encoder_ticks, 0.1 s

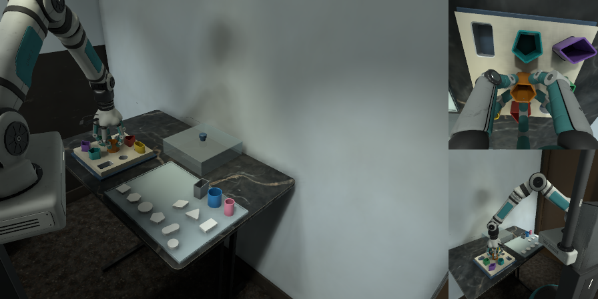R joints -64 46 96 0 38 0, 308 505 819, 0 0 -100, 45 89 0, 39, tips 0 -27 147, 27 -8 147, 16 23 146, -16 23 147, -26 -8 146. Torso joints 681. Base. Camera 255 -662 1455, 37 77 -51, 91 -41 4
1324,2568,3143,2051,2479,2052,39,0,-27,147,27,-8,147,16,23,146,-16,23,147,-26,-8,146,681,0,0,2048

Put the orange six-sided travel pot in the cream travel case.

1324,2575,3142,2051,2473,2051,24,0,-16,142,11,-3,140,9,11,140,-7,10,139,-12,-3,140,681,0,0,2048
